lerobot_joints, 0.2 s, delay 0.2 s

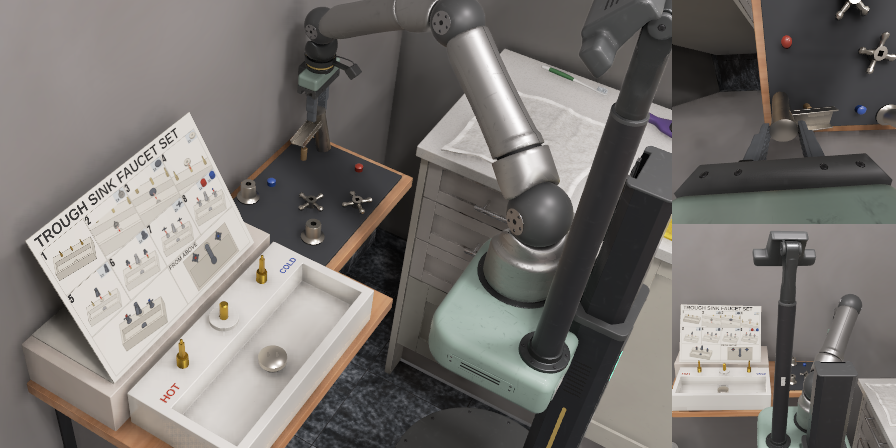R joints 32 51 20 74 -19 58 -12, 635 -223 116, 0 -1 -100, -5 100 -1, 39. Torso joints 539. Camera -207 1254 1382, 33 -64 -69, -85 -52 7
{"j1.pos": 32.3, "j2.pos": 51.3, "j3.pos": 20.5, "j4.pos": 73.8, "j5.pos": -19.2, "j6.pos": 58.2, "j7.pos": -11.7, "grip.pos": 35, "t1.pos": 538.7}

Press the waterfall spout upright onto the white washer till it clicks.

{"j1.pos": 32.3, "j2.pos": 50.5, "j3.pos": 20.7, "j4.pos": 73.4, "j5.pos": -18.8, "j6.pos": 59.4, "j7.pos": -11.9, "grip.pos": 33, "t1.pos": 538.8}
